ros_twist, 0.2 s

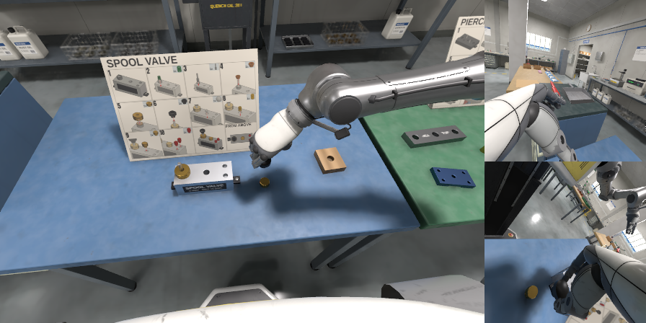R 457 -92 116, 24 16 -96, -50 87 2, 22, tips 14 20 134, 17 68 136, 7 49 67, -11 46 60. L 412 514 330, 75 7 -66, -7 -98 -18, 104, tips 9 10 133, 25 -112 135, 6 -113 135, -11 -113 131. Base. Head -6 54. Camera 126 -6 579, 58 -6 -81, -10 -100 0

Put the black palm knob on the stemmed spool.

right_twist: {linear: {x: 0.013, y: 0.237, z: 0.053}, angular: {x: -0.01, y: 0.03, z: -0.04}}
right_gripper: {position: 0.007}
right_thumb: {thumb_x: 0.000, thumb_y: 0.000, thumb_z: 0.000}
right_index: {index_x: 0.000, index_y: 0.000, index_z: 0.000}
right_middle: {middle_x: 0.000, middle_y: 0.000, middle_z: 0.000}
right_ring: {ring_x: 0.000, ring_y: 0.000, ring_z: 0.000}
left_twist: {linear: {x: 0.000, y: 0.002, z: -0.001}, angular: {x: 0.00, y: 0.00, z: 0.00}}
left_gripper: {position: 0.104}
left_thumb: {thumb_x: 0.000, thumb_y: 0.000, thumb_z: 0.000}
left_index: {index_x: 0.000, index_y: 0.000, index_z: 0.000}
left_middle: {middle_x: 0.000, middle_y: 0.000, middle_z: 0.000}
left_ring: {ring_x: 0.000, ring_y: 0.000, ring_z: 0.000}
cmd_vel: {linear: {x: 0.000, y: 0.000}, angular: {z: 0.00}}
head: {pan: 0.00, tilt: 0.00}
